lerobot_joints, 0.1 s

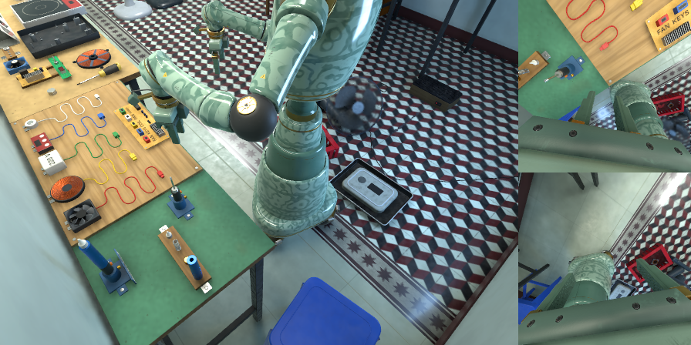R joints 4 -3 -4 108 51 -141 57, 355 -208 873, 0 0 -100, 0 -100 0, 110. L joints 37 66 -46 114 103 -109 71, 373 353 992, -1 -1 -100, -6 -100 1, 34. Torso joints 444. Base. Camera 88 982 1625, 5 -62 -78, -100 -8 0
{"right_j1.pos": 4.1, "right_j2.pos": -3.3, "right_j3.pos": -3.5, "right_j4.pos": 107.9, "right_j5.pos": 51.1, "right_j6.pos": -140.6, "right_j7.pos": 56.9, "right_grip.pos": 100, "left_j1.pos": 36.9, "left_j2.pos": 66.2, "left_j3.pos": -46.5, "left_j4.pos": 114.2, "left_j5.pos": 103.4, "left_j6.pos": -108.6, "left_j7.pos": 71.3, "left_grip.pos": 31, "t1.pos": 444.2, "forward.pos": 0.0, "left.pos": 0.0, "turn_left.pos": 0.0}

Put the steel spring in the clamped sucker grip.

{"right_j1.pos": 4.1, "right_j2.pos": -3.2, "right_j3.pos": -3.6, "right_j4.pos": 107.9, "right_j5.pos": 51.0, "right_j6.pos": -140.6, "right_j7.pos": 56.9, "right_grip.pos": 100, "left_j1.pos": 32.5, "left_j2.pos": 73.1, "left_j3.pos": -43.0, "left_j4.pos": 110.6, "left_j5.pos": 103.4, "left_j6.pos": -101.4, "left_j7.pos": 58.8, "left_grip.pos": 31, "t1.pos": 444.2, "forward.pos": 0.0, "left.pos": -0.1, "turn_left.pos": 0.0}
